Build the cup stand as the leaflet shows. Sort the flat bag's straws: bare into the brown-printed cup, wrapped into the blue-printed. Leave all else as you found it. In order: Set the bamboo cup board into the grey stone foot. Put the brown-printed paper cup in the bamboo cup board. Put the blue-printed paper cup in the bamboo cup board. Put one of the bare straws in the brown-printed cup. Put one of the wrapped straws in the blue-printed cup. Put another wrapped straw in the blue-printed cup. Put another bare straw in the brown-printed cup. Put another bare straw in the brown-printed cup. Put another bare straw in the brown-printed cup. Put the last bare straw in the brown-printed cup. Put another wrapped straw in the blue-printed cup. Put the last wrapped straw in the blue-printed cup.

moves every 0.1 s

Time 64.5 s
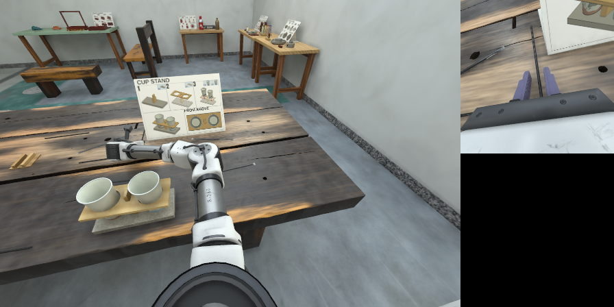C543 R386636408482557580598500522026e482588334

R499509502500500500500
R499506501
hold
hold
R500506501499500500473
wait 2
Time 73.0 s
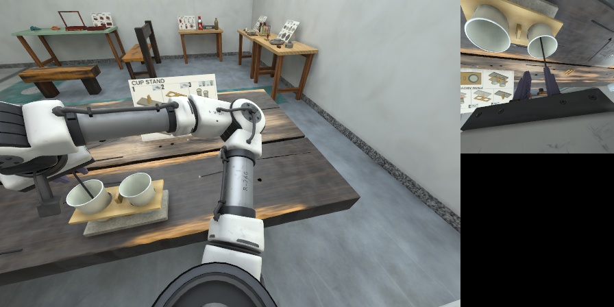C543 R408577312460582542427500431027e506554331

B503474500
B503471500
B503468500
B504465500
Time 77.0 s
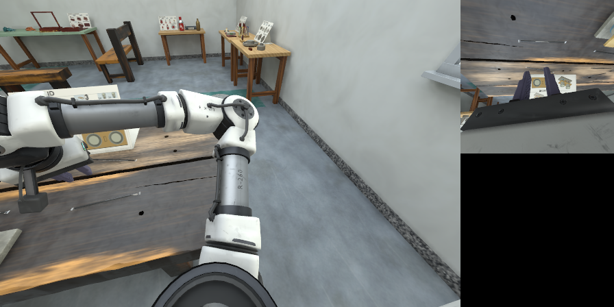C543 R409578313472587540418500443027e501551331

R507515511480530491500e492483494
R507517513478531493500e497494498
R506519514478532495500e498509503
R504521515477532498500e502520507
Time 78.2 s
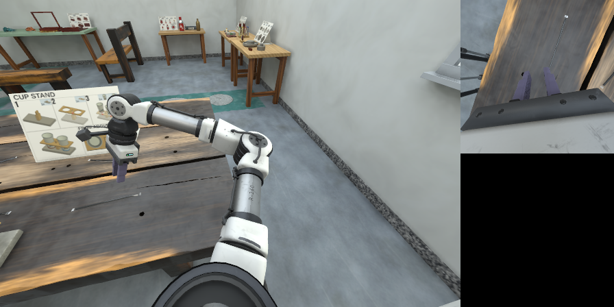C543 R410607333463586466432499573027e517580333

R489536518487529518500e534553486
R488535515491524516500
R489533511495519513500
R491527506497513509500
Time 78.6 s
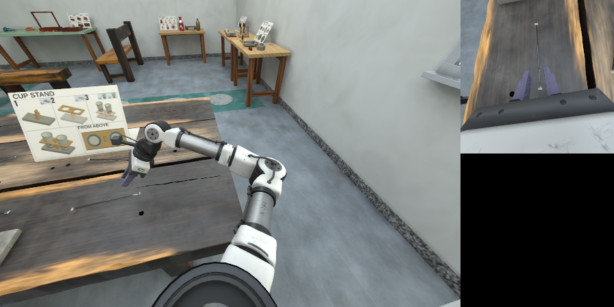C543 R405621340434570474463500593027e528599327

R494519503499507505500
R497509501
hold
R500500500500500500500
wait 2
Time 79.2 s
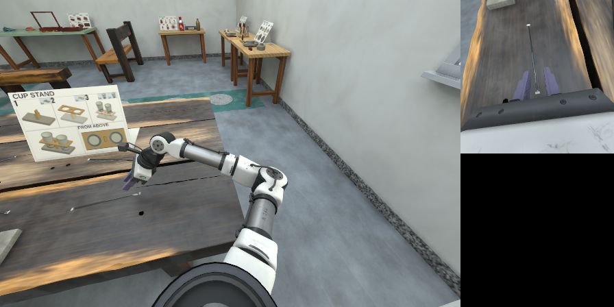C543 R404626340429567477469500595027e529604325

R498502499
R496506497500501500500
R493511494
R490515491500502500500e495503501
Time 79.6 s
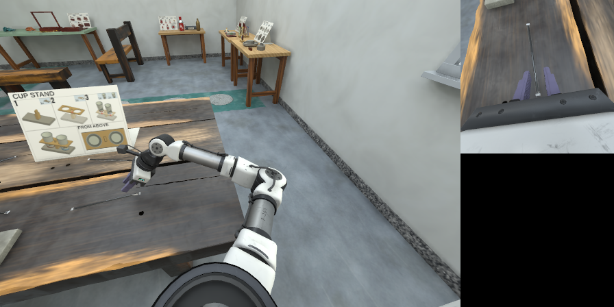C543 R403628340429567478470499595027e529605325

R489518490
R490519492500501500500
R493517495500501500500
R495514497
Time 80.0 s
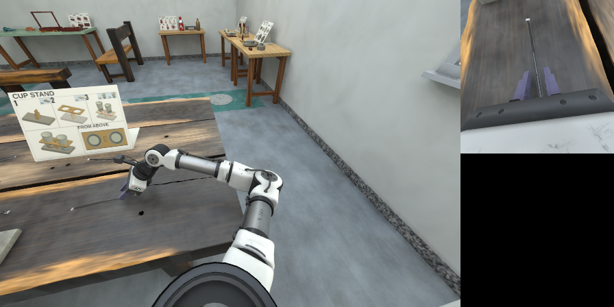C543 R398636336429567479471500596027e527608325

R498510499
R499506500
hold
hold
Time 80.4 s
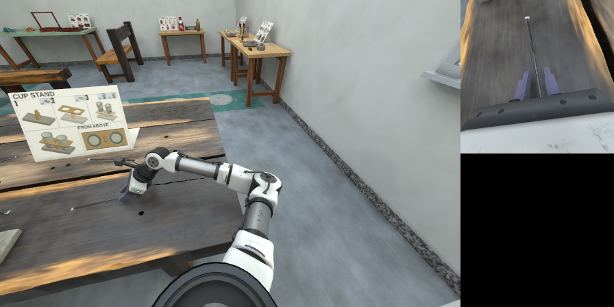C543 R397637336428566479472500596027e526610325

R499506500500500499473
hold
hold
hold
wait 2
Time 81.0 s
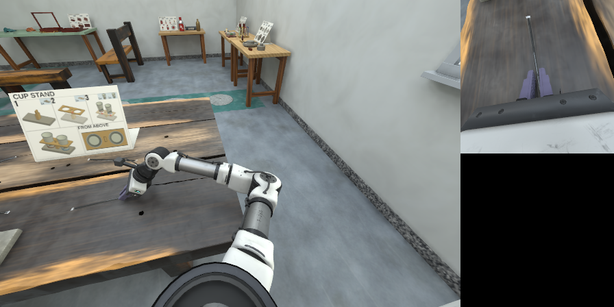C543 R398637335428566479471500596009e526610325

hold
hold
R499502502
R499496502
R499486502e500489504
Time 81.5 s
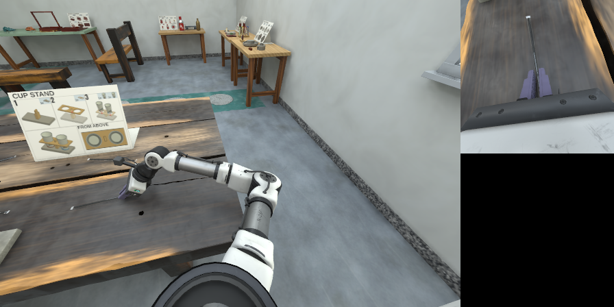C543 R398636335429567479472500596009e526609325

R500474500e500483506
R500471499
R500477500
R500486500
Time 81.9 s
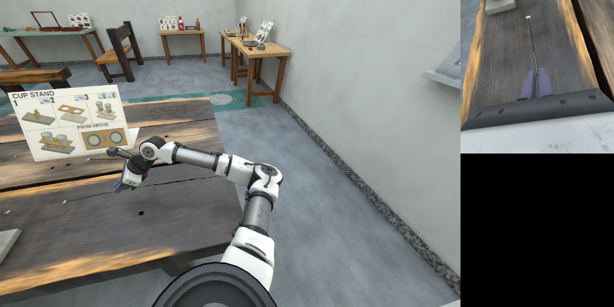C543 R398626336429567479472500596009e526603327

hold
hold
hold
R499493499503499501500
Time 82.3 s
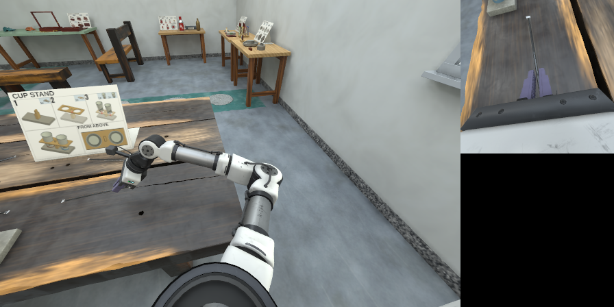C543 R397625335429567479472500596009e526602327

R498485498506497502500
R495471496512495504500
R491460494517493505500e496475507
R486451489522491505500e493467509
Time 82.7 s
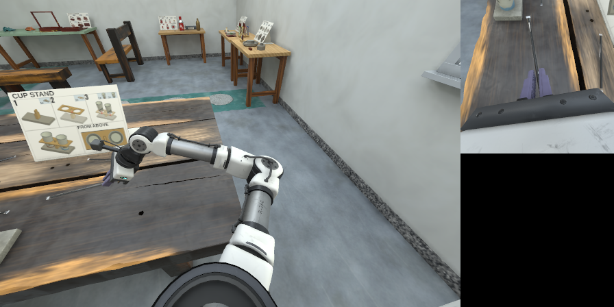C543 R395611333426566486464479591009e525596329

R481446484527489505500e487463510
R475446479530488505500e480458510
R470449476531487504500
R467453472532487502500
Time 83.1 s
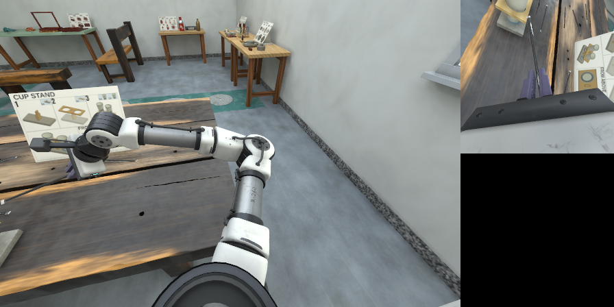C543 R384590324423564501452442565009e516580333

R465457470533488500500e460447503
R463459469533488498500e455441497
R462461468534488496500e451442491
R460463467534487494500e445450487
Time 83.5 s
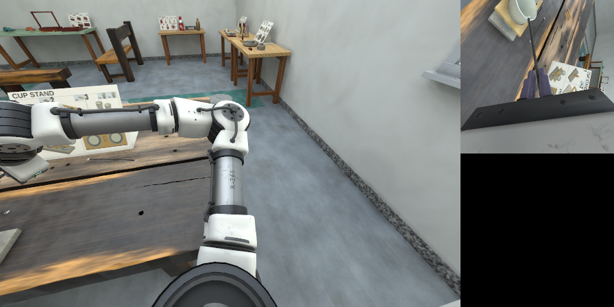C543 R370574313424563517442423527009e498555332

R460466466535487492500e435470486
R459468466535488490500e426488484
R458471465535488488500e421498479
R458474465534488485500e423495470
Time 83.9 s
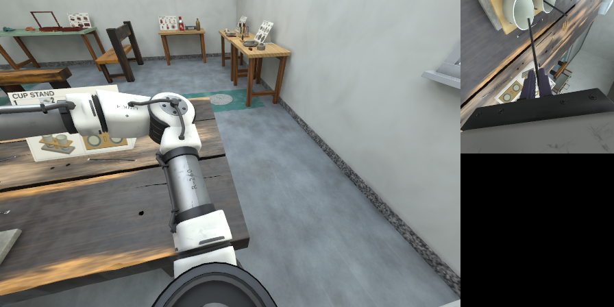C543 R353560298428561534431432477009e468548325

R458477466534489483500e427494462
R459483468533489481500e433494455
R460491470531489479500e444490452
R464503477525491480500e454497457
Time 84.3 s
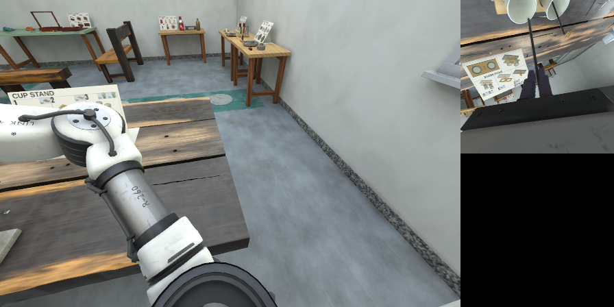C543 R335553284438559552424472441009e440544307

R469515485518493482500e463506465
R475532496508495485500e475514479
R480539504501496489500e484517490
R486543508495498491500e490519498
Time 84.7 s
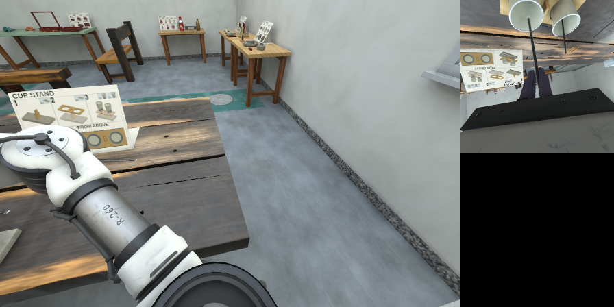C543 R324565281448565555427500432009e429548296

R489543510493499492500
R491540510492500492500
R492537510491500492500
R493530508492500494500
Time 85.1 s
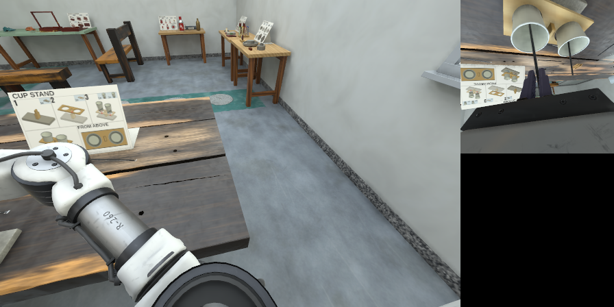C543 R320582285456577547427500432009e425557296

R494523506494500495500
R496514503497500497500
R498507502498500498500
R500503501
